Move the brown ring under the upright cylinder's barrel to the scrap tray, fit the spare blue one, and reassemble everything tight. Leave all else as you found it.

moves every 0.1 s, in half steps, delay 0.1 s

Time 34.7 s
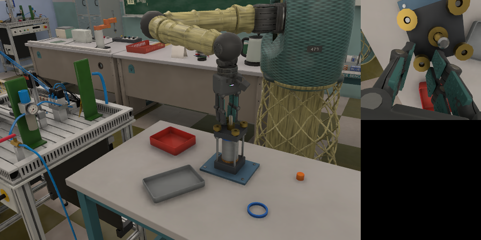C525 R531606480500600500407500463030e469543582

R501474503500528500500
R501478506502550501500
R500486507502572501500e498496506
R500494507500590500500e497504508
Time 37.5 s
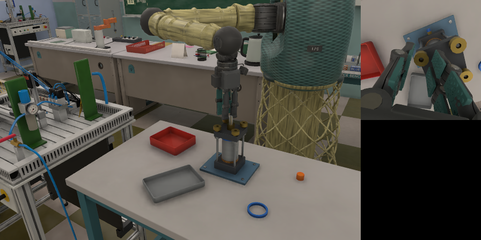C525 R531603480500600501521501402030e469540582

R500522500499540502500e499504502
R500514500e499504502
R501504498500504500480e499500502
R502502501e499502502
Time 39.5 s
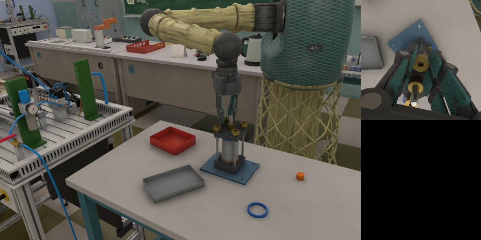C525 R531606480499600500598501519022e469541581

R503500499501400498500e499504502
R503500499501398498500
R503500499501398498500e499502502
R503500499501400498500
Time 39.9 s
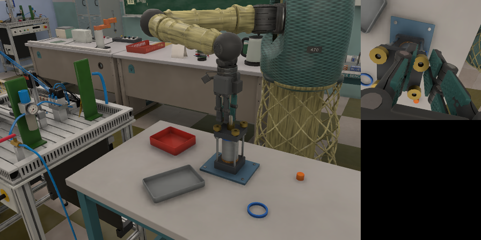C525 R531606480499600500553501585022e469542582

R504500501501390498500e499504497
R504500501501394498500
R504500501501398498500e500500500
R504500501501398498500
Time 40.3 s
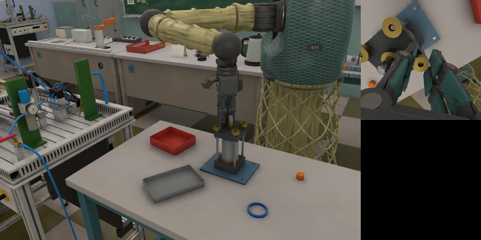C525 R531606480499600499475501597022e469542582

R504500501503398499500e500504500
R504500501503398499500
R504500501503398499500e501504496
R504500501503398499500
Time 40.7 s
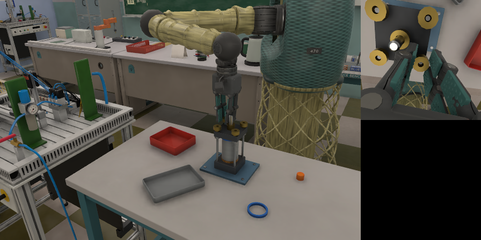C525 R531606480500600499418500557022e469542582

R503500502502386501500e501504496
R503500502500386500500
R503498502500412500500
R503496502500438500500
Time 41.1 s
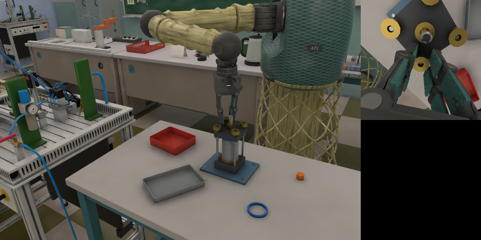C525 R531606480500600500401500484022e469542581

R502494501500458500500e501504498
R502492501500474500500
R502490501500488500500
hold
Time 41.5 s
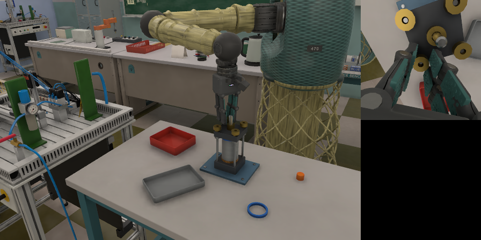C525 R531606480500600500407500463022e469543581

hold
hold
R502490501500500500510
R502490501500500500508
hold
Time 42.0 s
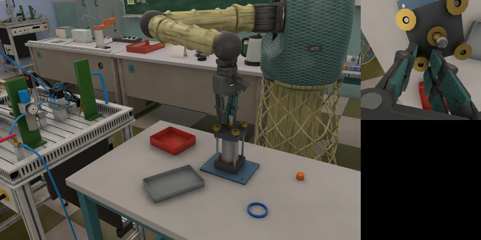C525 R531606480500600500407500462026e469543581

hold
R502498501500502500500
R502484501500508500500
R502476501500520500500
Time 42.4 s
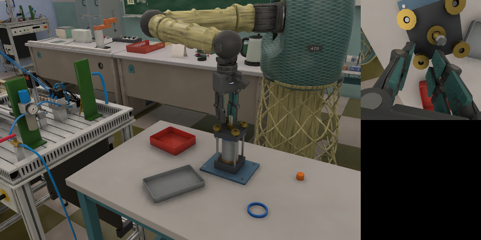C525 R531604480500600500407500464030e469542582

R502482504502542501500
R500494507502564501500e498498506
R500498507500586500500
R499500509500598500500e498504506
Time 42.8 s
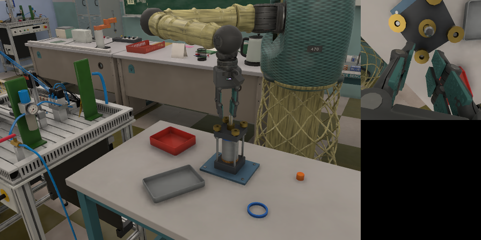C525 R531602481500600500400500500030e469540582

R499498504500602500500e498502506
R502500501500602500500
R503500499500602500500e499498502
R503498499500602500500
